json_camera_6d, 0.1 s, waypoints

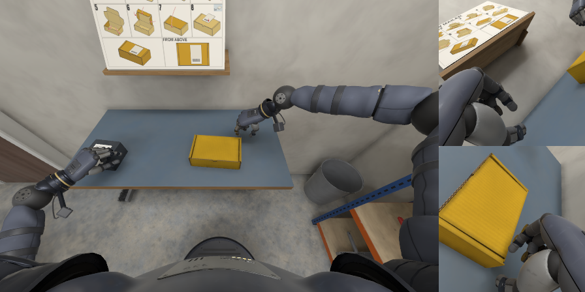R 111 -51 644, 4 51 86, -99 -9 10, 21, tips 15 22 124, 15 72 125, 6 43 75, -10 40 66, -21 39 59. L -385 45 560, 41 -12 91, -47 82 32, 10, tips 15 -29 124, 15 -64 126, 6 -44 75, -10 -40 66, -22 -39 60. Base. Head 0 52. Camera 1435, 0 -62 -79
{"right": {"position": [0.111, -0.051, 0.644], "rotation": [-0.127, 0.853, -0.506, -0.991, -0.090, 0.097], "gripper": 0.021, "thumb": [0.015, 0.022, 0.124], "index": [0.015, 0.072, 0.125], "middle": [0.006, 0.043, 0.075], "ring": [-0.010, 0.040, 0.066], "little": [-0.021, 0.039, 0.059]}, "left": {"position": [-0.385, 0.045, 0.560], "rotation": [0.782, 0.560, -0.273, -0.473, 0.819, 0.324], "gripper": 0.010, "thumb": [0.015, -0.029, 0.124], "index": [0.015, -0.064, 0.126], "middle": [0.006, -0.044, 0.075], "ring": [-0.010, -0.040, 0.066], "little": [-0.022, -0.039, 0.060]}, "base": [0.000, 0.000, 0.000], "head": [0.000, 0.906]}

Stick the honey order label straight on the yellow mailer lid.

{"right": {"position": [0.110, -0.051, 0.644], "rotation": [-0.140, 0.851, -0.506, -0.989, -0.099, 0.107], "gripper": 0.021, "thumb": [0.015, 0.022, 0.124], "index": [0.015, 0.072, 0.125], "middle": [0.006, 0.043, 0.075], "ring": [-0.010, 0.041, 0.065], "little": [-0.021, 0.039, 0.058]}, "left": {"position": [-0.455, 0.083, 0.543], "rotation": [0.924, 0.343, -0.170, -0.266, 0.894, 0.360], "gripper": 0.010, "thumb": [0.015, -0.029, 0.125], "index": [0.016, -0.064, 0.125], "middle": [0.006, -0.044, 0.075], "ring": [-0.010, -0.040, 0.066], "little": [-0.021, -0.039, 0.060]}, "base": [0.000, 0.000, 0.001], "head": [0.015, 0.901]}
